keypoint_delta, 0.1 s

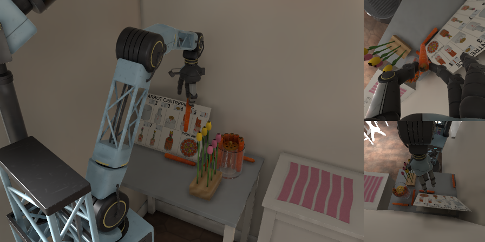R 50 678 1339, 0 100 1, -22 -1 98, 18, tips 0 -23 175, 30 95 176, 0 19 177, -30 95 177. Base. Camera 1806, 1 51 86, 100 -2 0

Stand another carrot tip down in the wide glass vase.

R544494484487501515513501485t500505498i500501500m500492497r500500500
